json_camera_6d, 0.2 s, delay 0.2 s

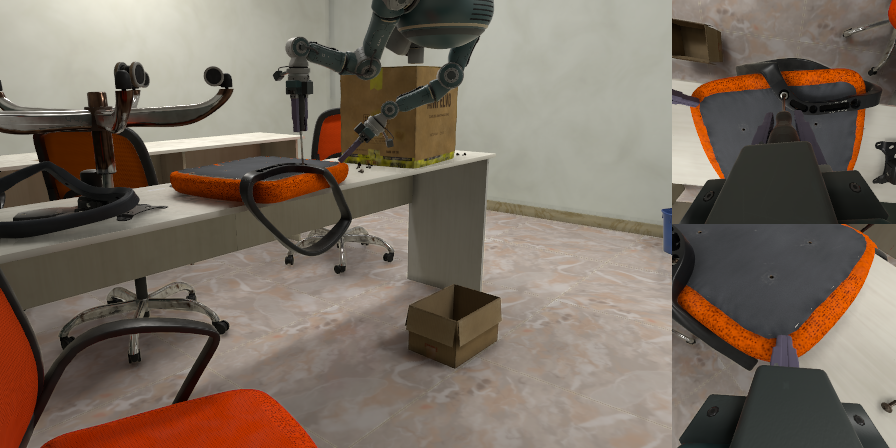R 20 -221 1812, -70 70 17, -2 -25 97, 0. L -107 -290 1594, 2 96 27, -52 24 -82, 30. Camera 1075, -1 -97 -25
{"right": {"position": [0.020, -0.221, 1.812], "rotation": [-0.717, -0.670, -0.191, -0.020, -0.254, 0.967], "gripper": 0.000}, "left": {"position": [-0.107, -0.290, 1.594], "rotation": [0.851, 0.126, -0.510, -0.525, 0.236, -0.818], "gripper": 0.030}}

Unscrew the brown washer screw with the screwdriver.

{"right": {"position": [0.021, -0.211, 1.814], "rotation": [-0.730, -0.657, -0.188, -0.019, -0.256, 0.967], "gripper": 0.000}, "left": {"position": [-0.108, -0.297, 1.592], "rotation": [0.323, 0.235, -0.917, -0.946, 0.090, -0.310], "gripper": 0.000}}
